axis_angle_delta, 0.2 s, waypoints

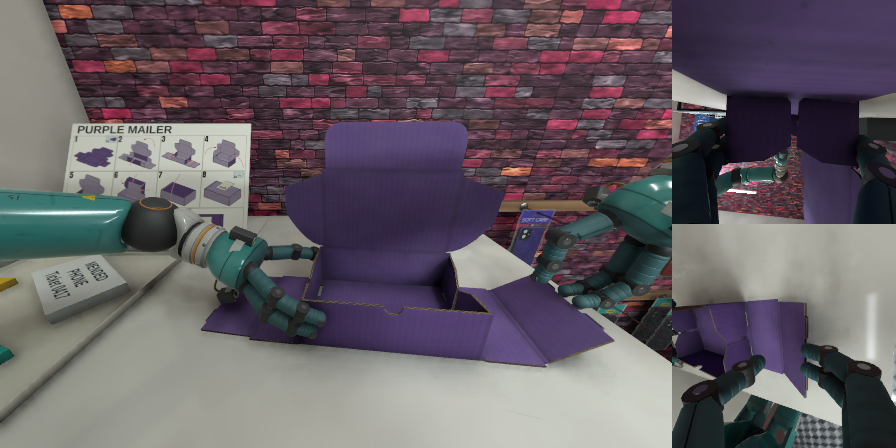R 455 -270 68, 1 50 -87, -4 -87 -50, 38, tips 0 -29 145, 12 26 146, -12 26 146. L 457 50 46, -1 -93 -38, 100 -2 1, 126, tips 0 84 141, 12 -63 147, -12 -64 149. Base. Camera 200 6 252, 92 6 -39, 7 -100 0

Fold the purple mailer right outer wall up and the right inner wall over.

right position: -0.1 1.0 2.0; rotation: 1.00 -0.06 0.00 8.1; gripper: 3.2; thumb: 0.0 -0.1 0.0; index: 0.0 -0.7 0.0; middle: 0.0 -0.6 -0.1
left position: 0.0 0.0 -0.7; rotation: 0.61 0.79 0.08 1.1; gripper: 11.4; thumb: 0.0 -2.2 0.8; index: 0.0 3.5 0.1; middle: 0.0 1.3 0.3
base: 0.0 0.0 0.0
